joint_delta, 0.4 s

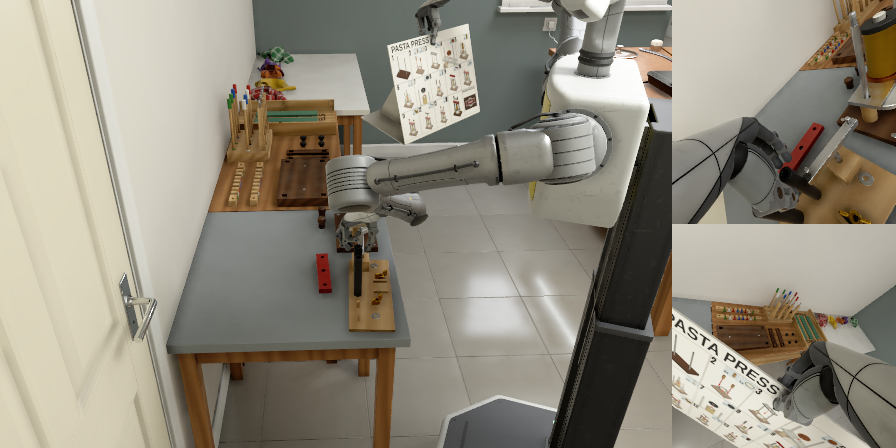R joints 23 112 -13 102 98 -77 39, 501 -624 562, -21 10 -97, 88 -41 -23, 0, tips 17 44 134, 26 56 136, 7 56 135, -11 46 60. L joints 74 24 -110 108 27 -77 124, 548 -40 136, -1 0 -100, -100 -2 1, 36, tips 14 -25 134, 26 -77 135, 7 -77 135, -11 -44 71. Torso joints 853. Base. Camera 146 1249 1007, 29 -81 -51, -94 -34 0

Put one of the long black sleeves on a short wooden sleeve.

R501500501499500498500500t499547470i490468480m497478485r500500500 L492498497493491503501501t500500500i500500500m500500501r500500500 B500500500
